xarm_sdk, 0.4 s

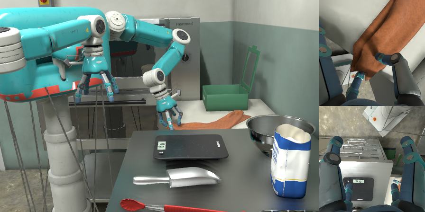R 290 15 220, 0 0 -100, 0 100 0, 126, tips 0 -73 123, 72 0 123, 0 72 123, -72 0 123. L 298 361 20, 28 23 -93, 71 60 36, 24, tips 0 17 123, 97 0 108, 0 -21 123, -96 0 108. Base. Camera 1098 -490 460, -69 66 -29, 70 71 -4
right.set_servo_cartesian([289.8, 15.1, 220.4, 180.0, 0.0, 180.0])
right.set_gripper_position(850)
right.move_thumb(0.0, -72.6, 123.2)
right.move_index(72.4, 0.0, 123.3)
right.move_middle(0.0, 72.4, 123.3)
right.move_ring(-72.4, 0.0, 123.3)
left.set_servo_cartesian([298.4, 360.8, 19.6, 158.8, 0.1, 130.0])
left.set_gripper_position(163)
left.move_thumb(0.0, 16.9, 123.4)
left.move_index(96.5, 0.0, 108.1)
left.move_middle(0.0, -20.6, 123.2)
left.move_ring(-96.5, 0.0, 108.3)
base.move(0.0, 0.0, 0.0)

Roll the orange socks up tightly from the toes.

right.move_thumb(0.0, -72.5, 123.2)
right.move_index(72.3, 0.0, 123.3)
right.move_middle(0.0, 72.3, 123.3)
left.set_servo_cartesian([297.1, 359.3, 21.5, 163.0, 0.1, 130.0])
left.set_gripper_position(63)
left.move_thumb(0.0, 8.4, 123.5)
left.move_index(96.4, 0.0, 107.9)
left.move_middle(0.0, -12.9, 123.2)
left.move_ring(-96.6, 0.0, 107.6)
base.move(-0.1, 0.0, 0.0)
